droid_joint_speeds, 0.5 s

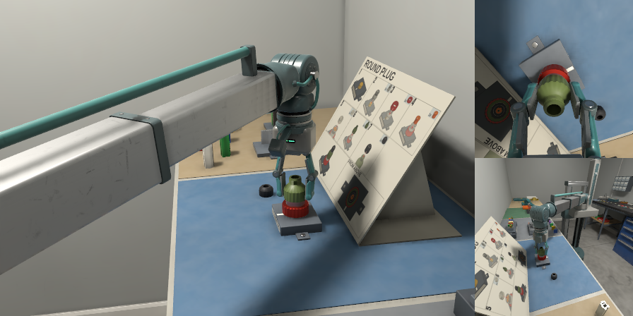R joints 43 93 246 238 0 -93 165, 741 -641 953, 0 0 -100, 47 88 0, 43. Torso joints 637. Camera -78 -467 1348, 93 -7 -36, -10 -99 -6

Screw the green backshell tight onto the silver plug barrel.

[0.00, 0.00, 0.000, 0.000, 0.00, 0.00, 0.00, 0.42, 0.000]
